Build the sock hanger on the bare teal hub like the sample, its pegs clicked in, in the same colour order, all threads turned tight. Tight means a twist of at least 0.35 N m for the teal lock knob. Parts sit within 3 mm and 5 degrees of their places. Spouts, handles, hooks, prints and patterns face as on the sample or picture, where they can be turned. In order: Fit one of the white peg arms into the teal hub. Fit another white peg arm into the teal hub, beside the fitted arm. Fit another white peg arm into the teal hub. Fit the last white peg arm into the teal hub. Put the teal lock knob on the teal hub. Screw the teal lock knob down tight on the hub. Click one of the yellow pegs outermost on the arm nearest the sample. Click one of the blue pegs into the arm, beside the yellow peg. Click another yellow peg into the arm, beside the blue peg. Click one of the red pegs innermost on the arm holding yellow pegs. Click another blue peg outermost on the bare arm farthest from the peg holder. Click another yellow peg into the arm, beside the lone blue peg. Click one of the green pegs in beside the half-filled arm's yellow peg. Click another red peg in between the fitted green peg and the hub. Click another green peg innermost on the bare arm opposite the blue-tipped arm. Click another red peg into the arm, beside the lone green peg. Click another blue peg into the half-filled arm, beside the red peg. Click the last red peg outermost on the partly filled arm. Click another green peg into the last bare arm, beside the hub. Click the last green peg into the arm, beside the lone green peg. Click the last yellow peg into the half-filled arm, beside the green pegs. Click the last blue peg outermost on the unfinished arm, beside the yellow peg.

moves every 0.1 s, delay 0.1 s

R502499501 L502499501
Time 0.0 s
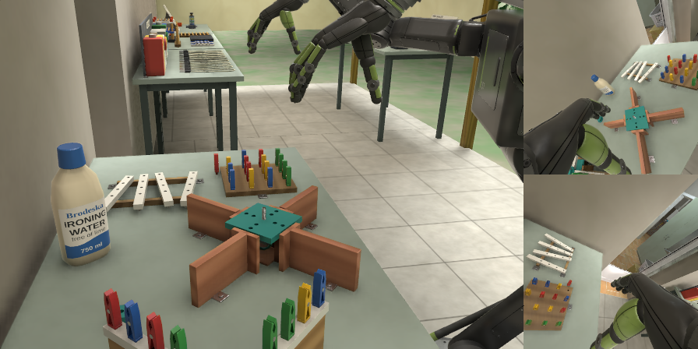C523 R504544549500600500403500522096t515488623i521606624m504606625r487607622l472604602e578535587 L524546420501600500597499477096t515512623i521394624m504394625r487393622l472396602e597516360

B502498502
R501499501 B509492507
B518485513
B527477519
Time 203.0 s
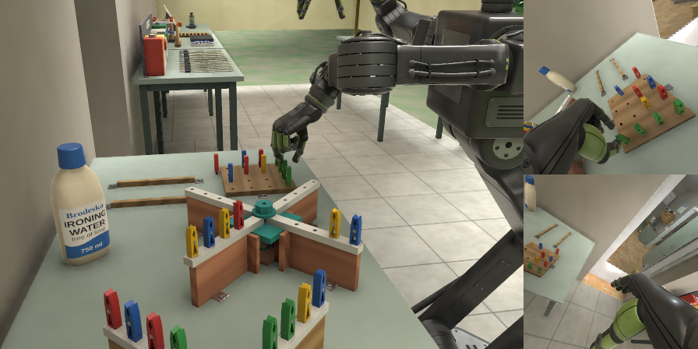C523 R541527605500600500400500502096t515488623i521606624m504606625r487607622l472604602e603533639 L512604505500600500598500519010t515471624i515435626m507456574r490460566l479460559e537538434

L501519499t501495499i501506498m499500499r500500499e499508505
L501513499t500496500i500504500m499500500r499500500
L501507499i500502501
Lt500498501i500501501m500500501
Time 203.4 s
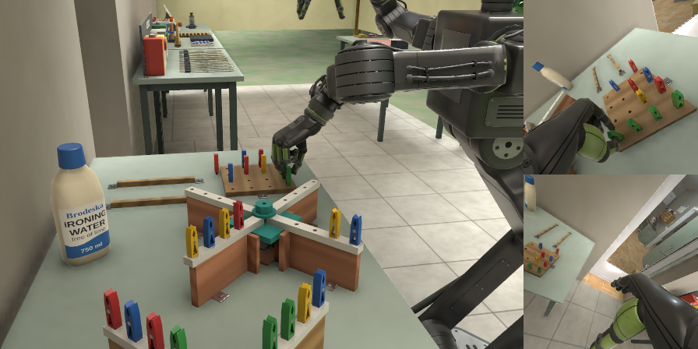C523 R541527605500600500400500502096t515488623i521606624m504606625r487607622l472604602e603533640 L512611505500600500598500519004t515467624i516439625m506456574r490460566l479460559e537541435

L501499499t500497500i501504500
Lt500496500i501505500
Lt499496500i500505500
Lt500497499i500503499
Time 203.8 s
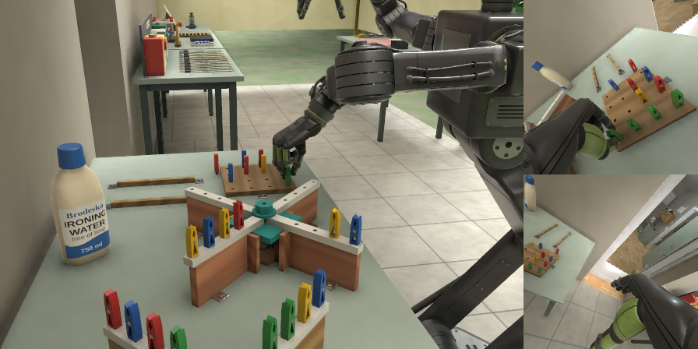C523 R541527605500600500400500502096t515488623i521606624m504606625r487607622l472604602e603533640 L512611505500600500598500519001t515465625i516442626m506456574r490460566l479460559e537541435

Lt501490497i501510496m500500498r500499498l500500499
Lt502484494i503516493m500500497r501500497l500500497
Lt502482493i503517493m500500497
L501497499t502481493i503517493m500500497r500500497l501500498
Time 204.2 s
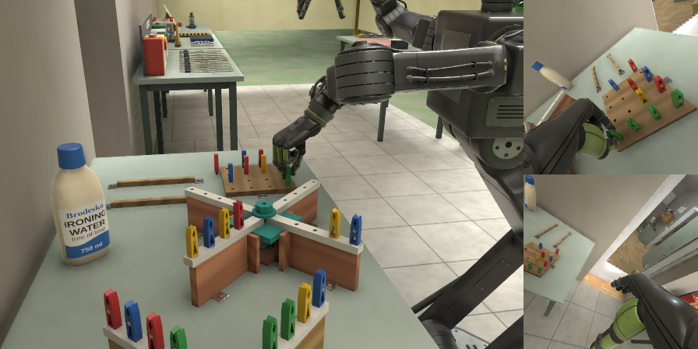C523 R541527605500600500400500502096t515488623i521606624m504606625r487607622l472604602e603533640 L512611505500600500598500519000t515464624i516444625m506456572r490460564l479460557e537541435

L501487499m500500497r500500497l501499498
L501475495500499500500m500500497r500500497l501499498
L503468473500495500500m500500497r500500497l500500498
L504466450500490500500m500500497r500500497l500500498e514478459
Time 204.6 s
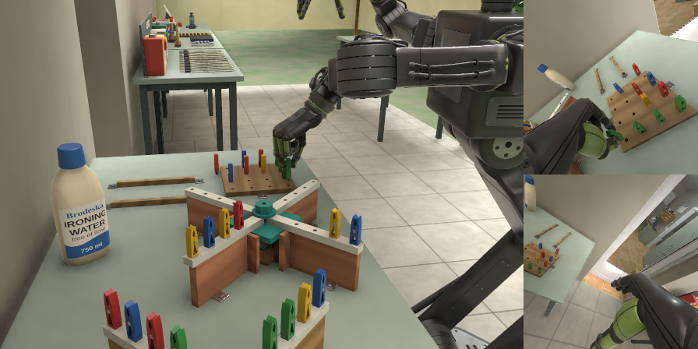C523 R541527605500600500400500502096t515488623i521606624m504606625r487607622l472604602e603533639 L512602500500600500597500522000t515464624i516444625m506456568r490460560l479460554e538536430

L505468438500486500500e520479452
L505472436500483500500m500500497r500499498l500499498e523484456
L505476435500481500500e527490455
L505480434500480500500e531492456
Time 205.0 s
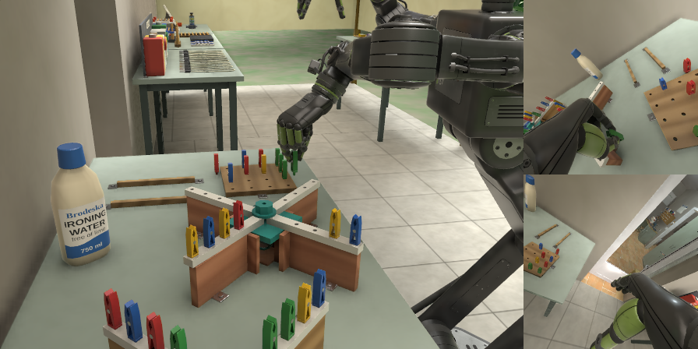C523 R541527604500600500400500502096t515488623i521606624m504606625r487607622l472604602e603533640 L513591477500600500591500542000t515464624i516444625m506456565r491460558l479459552e545530414

L505487432499480499500m500499498r499499499l500499499e534497457
L505493431499481499500e537500460
L505497431500481500500
L506499432500481500500r500498499
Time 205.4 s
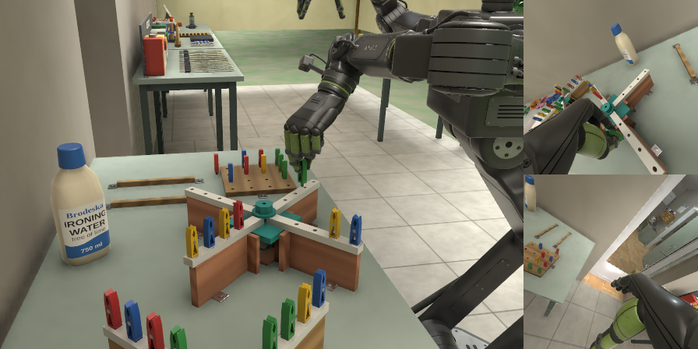C523 R541527605500600500400500502096t515488623i521606624m504606625r487607622l472604602e603533640 L515586444500600501572500569000t515464624i516444625m506455563r490459557l478458551e565529391

L505499436499484500500
L504500443499488500500
L504505458499493500500
L503508472
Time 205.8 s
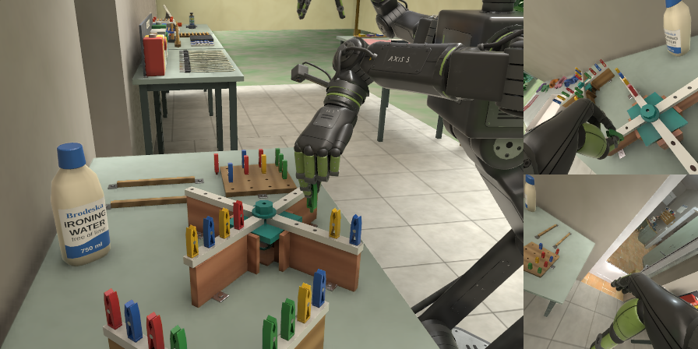C523 R541527604500600500400500502096t515488623i521606624m504606625r487607622l472604602e603533640 L516587419500600500558500582000t515464624i516444625m506455563r490457556l478458551e580533381

L502506486
hold
hold
hold
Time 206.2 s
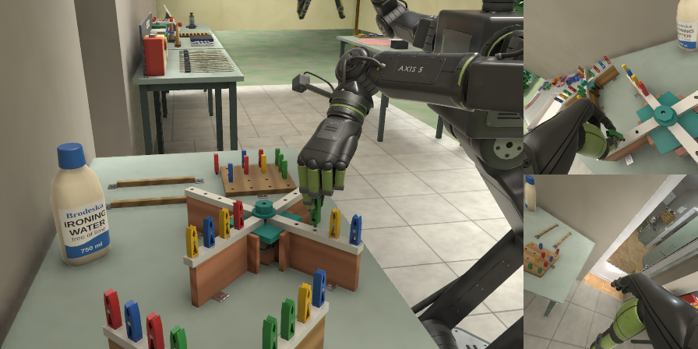C523 R541527604500600500400500502096t515488623i521606624m504606625r487607622l472604602e603533640 L517589416500600500558500582000t515464624i516444625m506455563r490457556l478458551e583534379

hold
hold
L501499501e499495501
Le499495501
Re503497500
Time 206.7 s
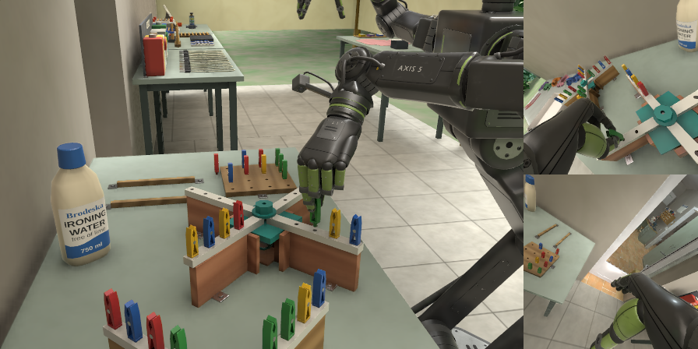C523 R541527604500600500400500502096t515488623i521606624m504606625r487607622l472604602e603533639 L517589416500600500558500582000t515464624i516444625m506455563r490457556l478458551e583533380

hold
hold
hold
L501502499500498502500
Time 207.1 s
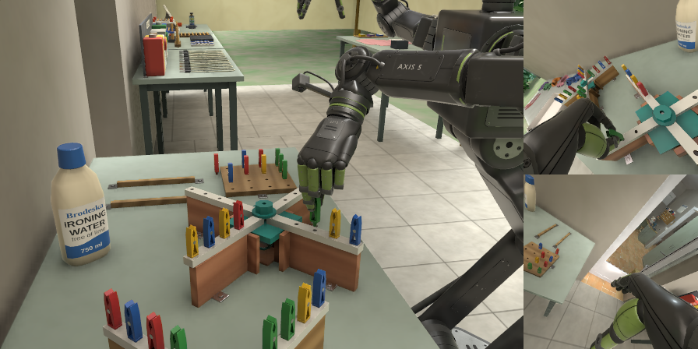C523 R541527604500600500400500502096t515488623i521606624m504606625r487607622l472604602e604532640 L517589416500600500558500582000t515464624i516444625m506455563r490457556l478458551e583533380

L502504499500497503500
L503504498500498502500
L502504497499499501500
L502505498
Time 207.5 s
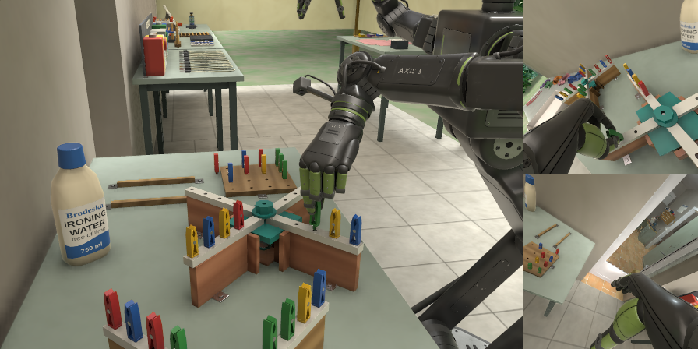C523 R541527604500600500400500502096t515488623i521606624m504606625r487607622l472604602e604532640 L517590415497600499555502583000t515464624i516444625m506455563r490457556l478458551e583534379

L502506500
L501505500
hold
hold
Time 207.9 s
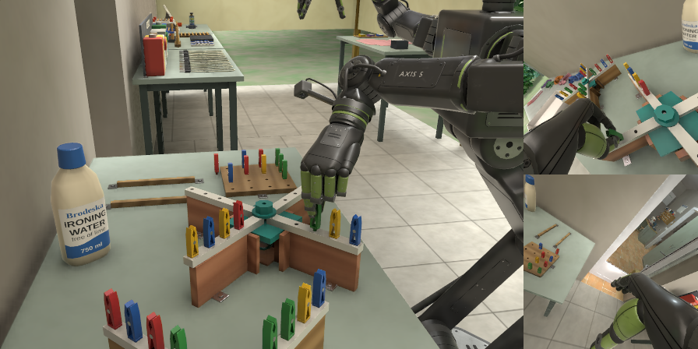C523 R541527605500600500400500502096t515488623i521606624m504606625r487607622l472604602e604532640 L517591415496600499555503584000t515463624i516444625m506455563r490457556l478458551e583534380

hold
L502506499
L502509499
L503512500t503482493
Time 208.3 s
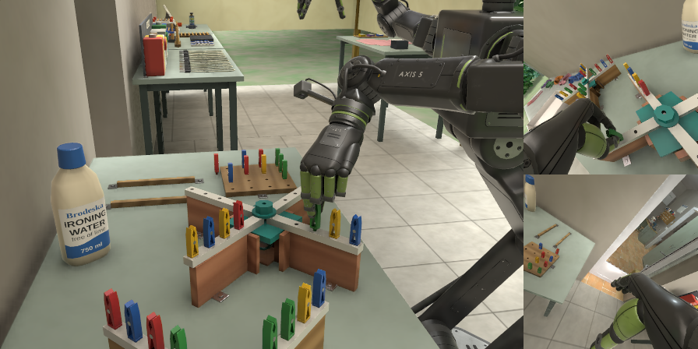C523 R541527605500600500400500502096t515488623i521606624m504606625r487607622l472604602e604532640 L517592415496600499555503584000t515463624i516443625m506455563r490457556l478458551e583534379

L503514499
L502513499
L503515499
L503515499501500498500t502483494
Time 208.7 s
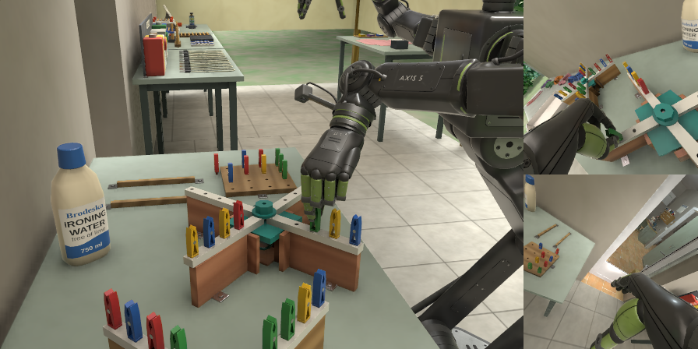C523 R541527605500600500400500502096t515488623i521606624m504606625r487607622l472604602e604532640 L517593416495600498555504584000t515463623i516443625m506455563r490457556l478458551e583535379

hold
hold
hold
L502507498t501488496i502514495
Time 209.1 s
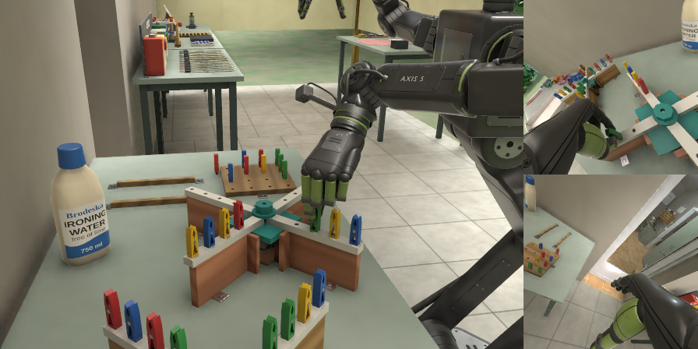C523 R541527605500600500400500502096t515488623i521606624m504606625r487607622l472604602e604532640 L517593416495600499555504584000t515462623i516443625m506455563r490457556l478458551e583535379

L501500498t501496499i501505499
L500498498t500501500i500499500
L500494499t500502500i500497500
L501478502t500503500i499495500
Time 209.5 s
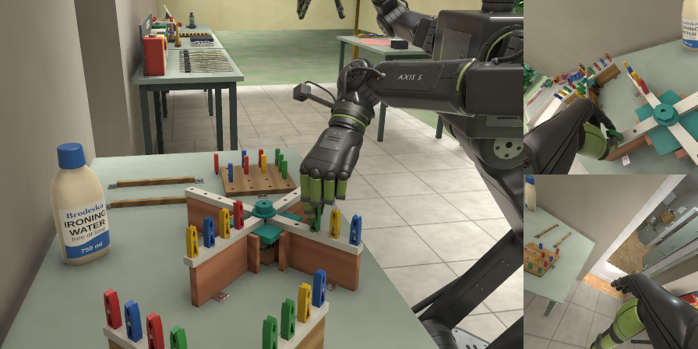C523 R541527604500600500400500502096t515488623i521606624m504606625r487607622l472604602e604532640 L517592415497600499555502584002t515465624i516442625m506455563r490457556l478458551e583535379

L499463507
L493467527500504500500m500500501
L487480548500508500500t500503500i500498500m500499503r500501502l500500503e463484521
L483495559500512499500i500498500m500501506r500502506l501502505e456487528
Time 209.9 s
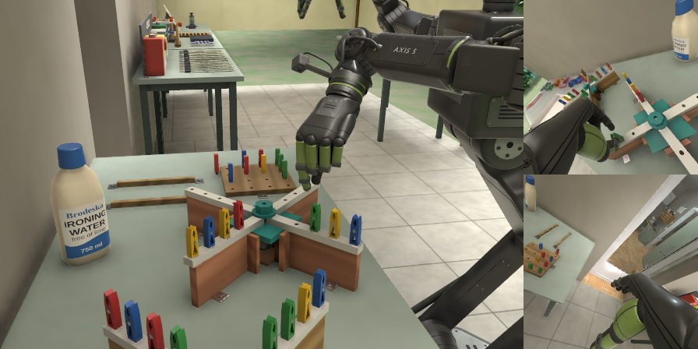C523 R541526604500600500400500502096t515488623i521606624m504606625r487607622l472604602e604532640 L514580427497600499560502580007t515468624i515437625m506454564r490457556l478458552e574529384

L481504561500514499500t500503500m500503506r500501504l501503506e457492531
L482510562500515499500m500502506r500503504l500501503e458496535
L483511560500515500500m500500505r500502504l500500502e461498539
L484511561501515500500l500500502
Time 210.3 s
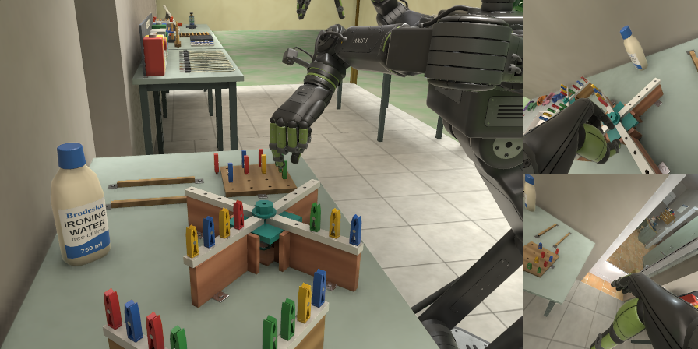C523 R541527605500600500400500502096t515488623i521606624m504606625r487607622l472604602e604532640 L506583454499600499576502565009t515470624i515435625m506457572r490461563l478460557e556527400

L484511561501515500500
L483511560501515500500m500500501r500499501
L482511560500515500500r500499501l500500501e475504544
L483511560500515500500r500499501e478504547
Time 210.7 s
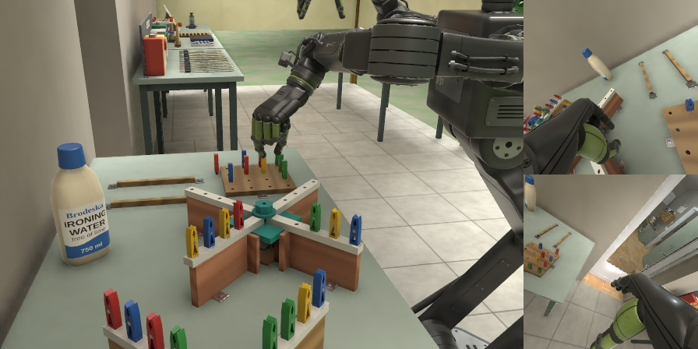C523 R541527605500600500400500502096t515488623i521606624m504606625r487607622l472604602e604532640 L498589482499600500589501546010t515471624i515435625m507456574r490460565l478460559e543529420

L483511560500515500500l501501501e482506547
L483511559501514500500r500500501e486508546
L483511558500514500500
L484511554500511501500
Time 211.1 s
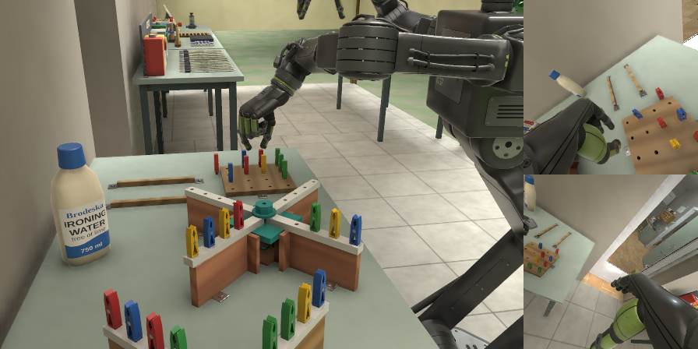C523 R541527605500600500400500502096t515488623i521606624m504606625r487607622l472604602e604532640 L491594509501600499597500526010t515471624i515435625m507457574r490460566l479461560e536532442

L486513547501507501500
L490517531501503501500
L495519515
L498512503
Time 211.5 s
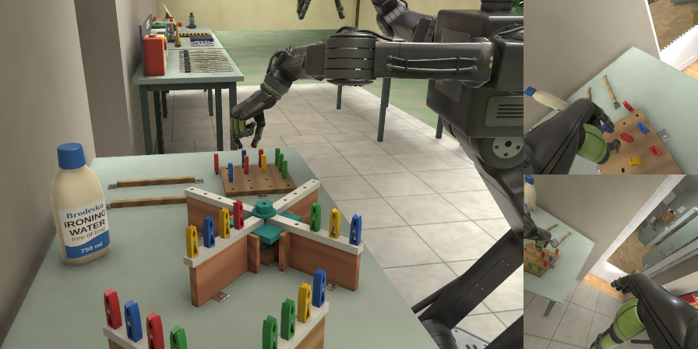C523 R541527605500600500400500502096t515488623i521606624m504606625r487607622l472604602e604532640 L486602524500600500598500519010t515471624i515435625m507457574r490460566l479461560e535539456

hold
hold
L501499499
L501501500
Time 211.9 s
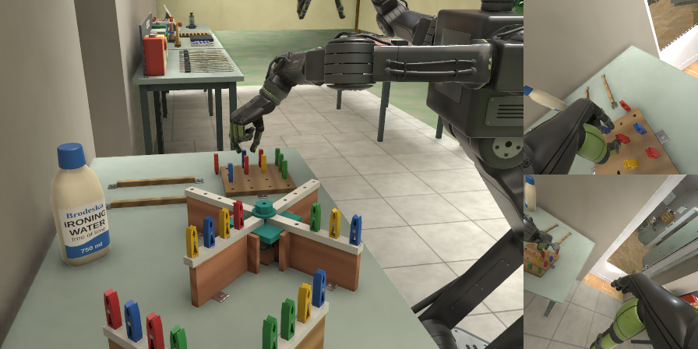C523 R541527605500600500400500502096t515488623i521606624m504606625r487607622l472604602e604532640 L486602524500600500598500519010t515471624i515435625m507457574r490460566l479461560e535540456

L501509500e500502505
L501517499t500501501
L501518499t500496500i500505499r500500499l500500499
L501514499t500496500i500505500r499500500
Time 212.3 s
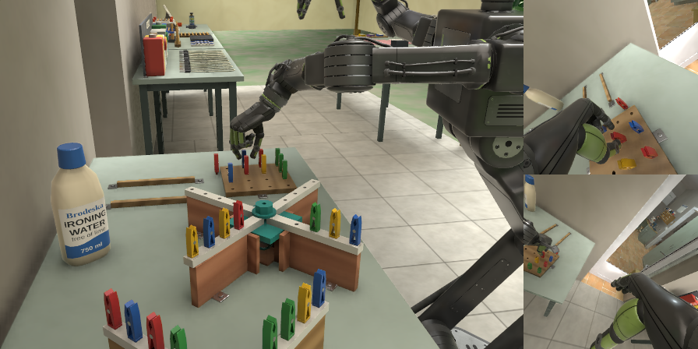C523 R541527605500600500400500502096t515488623i521606624m504606625r487607622l472604602e604532640 L486609524500600500598500519009t515470624i515436625m507457574r490460566l479461560e536542458

L501506499t500495500
L501501499t500496500i500503500
Lt500496500i500505500
Lt500496500r501500500
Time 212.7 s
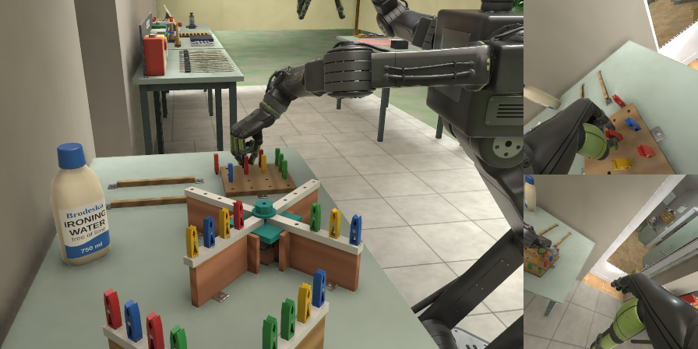C523 R541527605500600500400500502096t515488623i521606624m504606625r487607622l472604602e604532640 L486611524500600500598500519001t515465624i516441626m507456574r489460566l479461559e536544458

Lt500497499i500502499
Lt501490496i501509496m500500498r500499498l500499499
Lt502484494i503515494m500500497r500500497l501500497
L501497499t502483493i503517493m500500497r500500497l501500497
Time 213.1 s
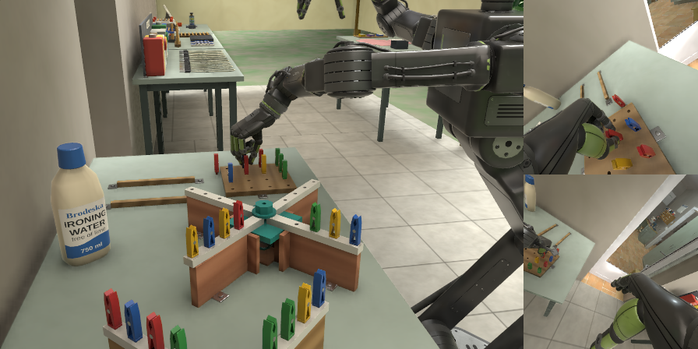C523 R541527605500600500400500502096t515488623i521606624m504606625r487607622l472604602e604532640 L486611524500600500598500519000t515463624i516443625m507456572r490460564l479461558e536544458

L501486499t502483494m500500497r500500497l501500497
L502474494500499500500m500500497r500500497
L507471472500496500500m500500497r500500497l500500498
L513474449500493500500m500500497r500500497l500500498e502480453
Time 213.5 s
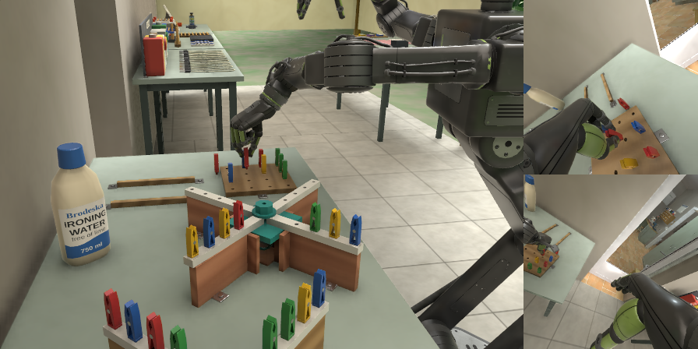C523 R541527605500600500400500502096t515488623i521606624m504606625r487607622l472604602e604532640 L487602520500600500598500522000t515463624i516443625m507456569r490460561l479461555e535539452

L515479436500489500500e506481446
L516483432500485499500m500500497r500499498l500499498e509487450
L517486434500484499500e513489451
L517486434500483500500t502484494m500500497r500499498e517490451
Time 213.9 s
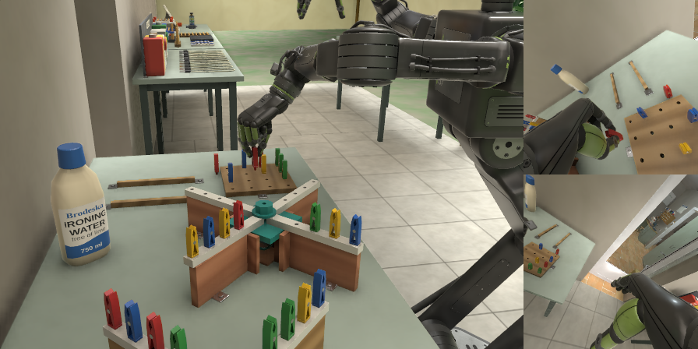C523 R541527604500600500400500502096t515488623i521606624m504606625r487607622l472604602e604532640 L493595491499600500591500541000t515463624i516443625m507456565r491459558l479460552e539532429

L517487434500483499500e520493453
L516486434500483499500m500499498r499499499l500499499e524494453
L516486433500483500500e527493457
L517487432499484500500
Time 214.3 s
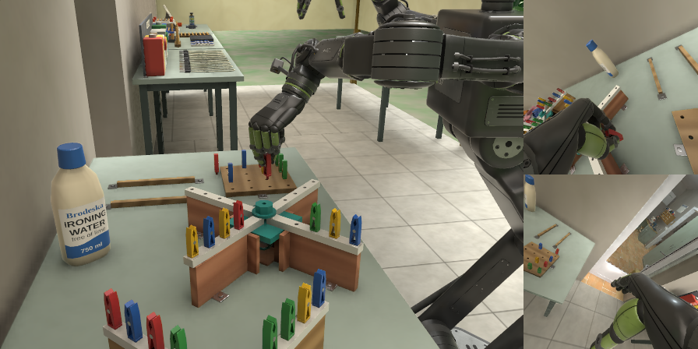C523 R541527605500600500400500502096t515488623i521606624m504606625r487607622l472604602e604532640 L500589463499600501578500563000t515463624i516443625m507455563r490459557l478459551e550529408

L517488433499484499500r500498499
L516489434500484499500
L515495438500487499500
L514501445499491500500e535503472
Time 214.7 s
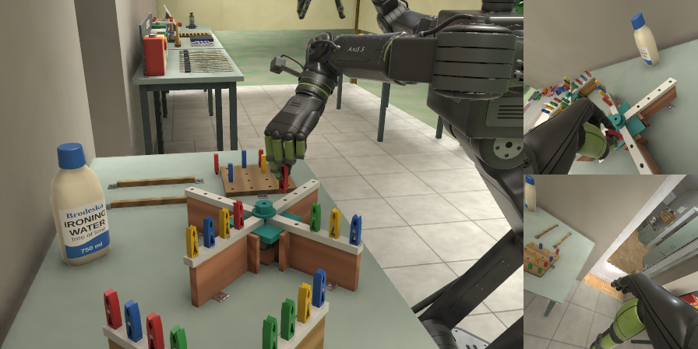C523 R541527605500600500400500502096t515488623i521606624m504606625r487607622l472604602e604532640 L506585437500600501563500577000t515463624i516443625m507455563r490457556l478459551e561529394

L511507459499495500500
L507511473
L504508488
L502502496
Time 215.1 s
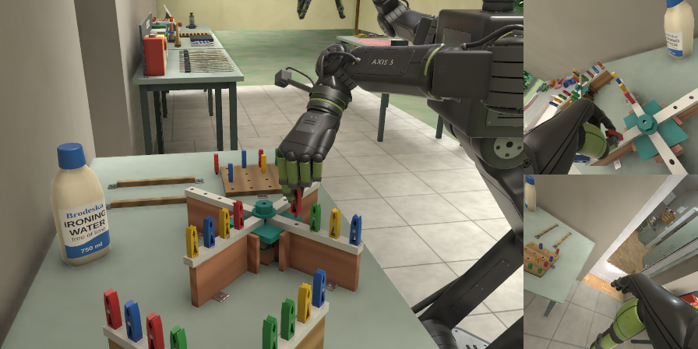C523 R541527604500600500400500502096t515488623i521606624m504606625r487607622l472604602e604532640 L509589421500600500558500581000t515463624i516443625m507455563r490457556l478459551e574532384

L501499500
hold
hold
L501501501498499502500
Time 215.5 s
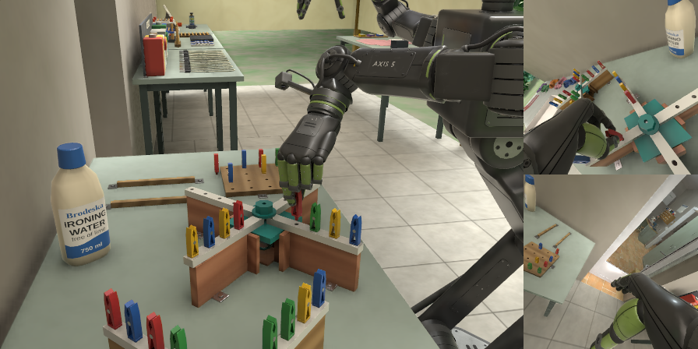C523 R541527605500600500400500502096t515488623i521606624m504606625r487607622l472604602e604532640 L509589421500600500558500581000t515463624i516443625m507455563r490457556l478459551e574532384

L502503501497499503500
L502504500
L502504498499500501500
L501505498
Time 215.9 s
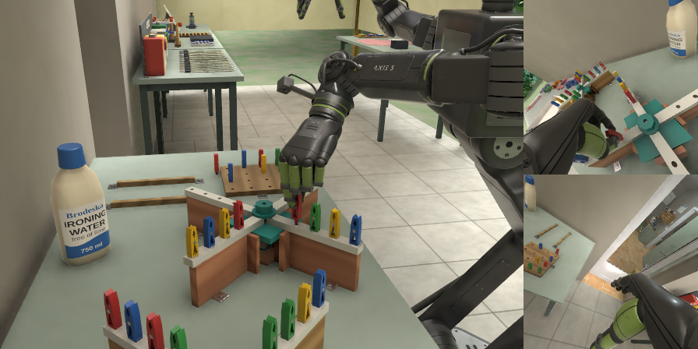C523 R541527605500600500400500502096t515488623i521606624m504606625r487607622l472604602e604532640 L510590421498600497557504582000t515463624i516443625m507455563r490457556l478459551e574533384

L501505500
L501504500
hold
L502503499500500499500
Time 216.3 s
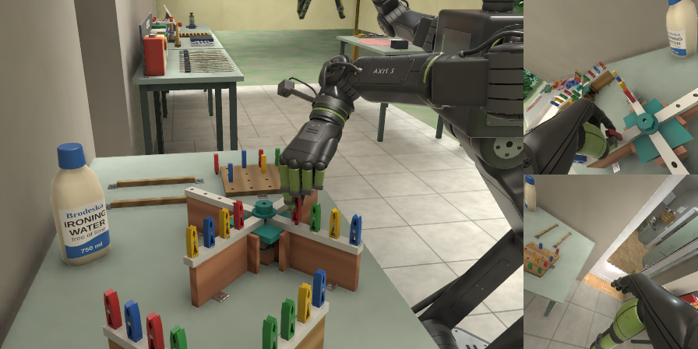C523 R541527605500600500400500502096t515488623i521606624m504606625r487607622l472604602e604532640 L509591421497600496557505582000t515463624i516443625m507455563r490457556l478459551e574533384

hold
hold
L502505499
L502508499
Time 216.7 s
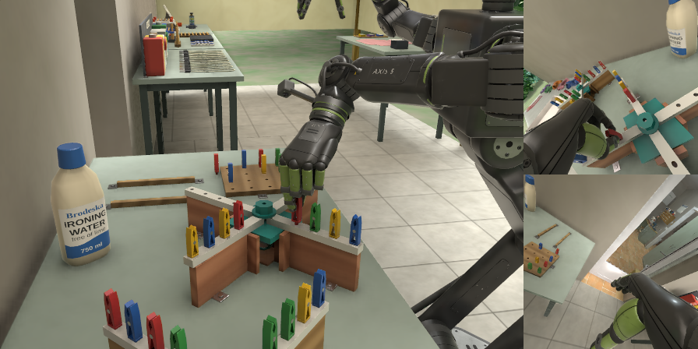C523 R541527605500600500400500502096t515488623i521606624m504606625r487607622l472604602e604532640 L510592421497600496557505582000t515463624i516443625m507455563r490457556l478459551e573533384

L503510499
L503512498
L503512498
L503514499
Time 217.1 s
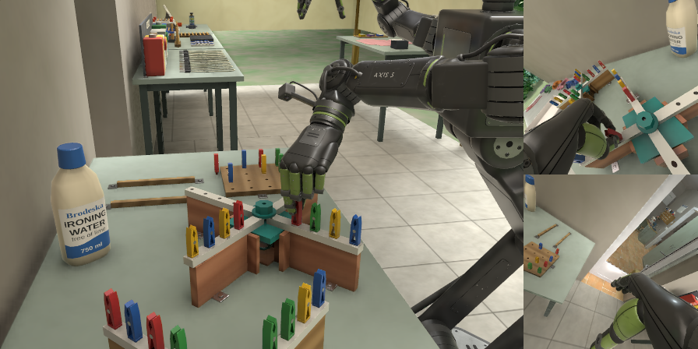C523 R541527605500600500400500502096t515488623i521606624m504606625r487607622l472604602e604532640 L510593421496600496557505582000t515462623i516442625m507455563r490457556l478459551e574534384

L503514499
hold
hold
L502506498t501489496i502513495
L501499498t501496499i501505499
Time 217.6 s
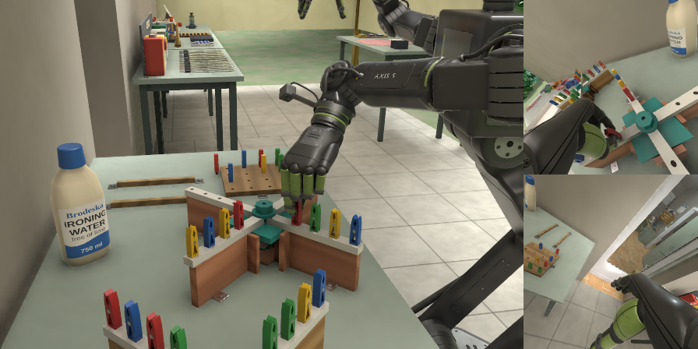C523 R541527605500600500400500502096t515488623i521606624m504606625r487607622l472604602e604532640 L510593421496600496557506582000t515461623i516442625m507455563r490457556l478459551e574534384

L500497498t500501500i500499500
L501493499t500502500i500497500
L501477500t500503500i499496500e501488501
L501462505e500485501
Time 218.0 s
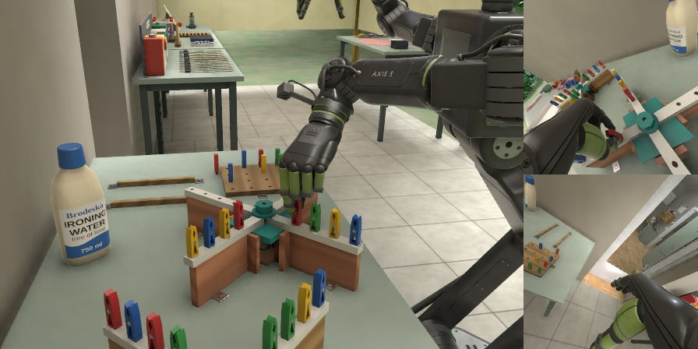C523 R540527604500600500400500502096t515488623i521606624m504606625r487607622l472604602e604533640 L510591421498600496557504582003t515465624i516440625m507455563r490457556l478459551e574532384

L501462526500505500500t500501499e489485508
L501473547500510500500t500502500i500499500m500501504r500502504l500500502e476485518
L500490558501513499500t500503501i500499500r500501503l500501503e469489525
L500503563501515499500t500504501i500499500m500501508r500502507l501502506e466495529
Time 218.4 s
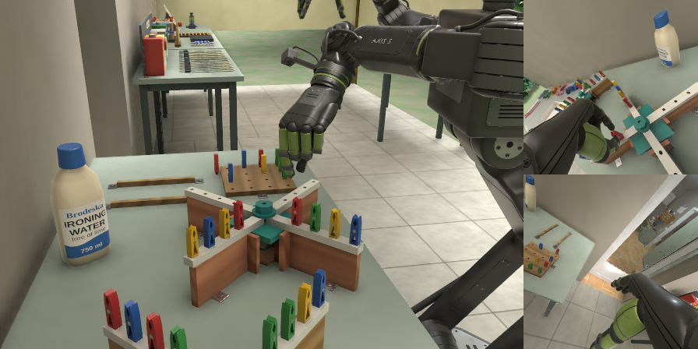C523 R541527604500600500400500502096t515488623i521606624m504606625r487607622l472604602e604532640 L510577435497600497565504576006t515467623i515437625m507456565r490458558l478459552e565526391

L500510564501517499500i500499500m499500505r500501505e465498534
L501513563501517499500m499499504r500500504l500500503e467500535
L501514563501516500500m500500502r500500502l500500502e468502539
L501514562501516500500m500500502r500500502l500500502e471504540
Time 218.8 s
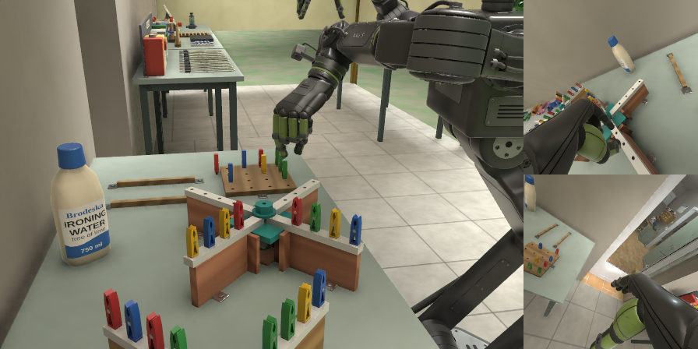C523 R541527605500600500400500502096t515488623i521606624m504606625r487607622l472604602e604532640 L510582464499600498582502557010t515470624i515435625m506456571r490459564l478460557e550526408

L501515562501516499500m500500502e473507544
L500514562501516499500m500500502r500501501e476508546
L500514562501516500500m500500502r500501501e480508546
L500514561501516500500e484508546
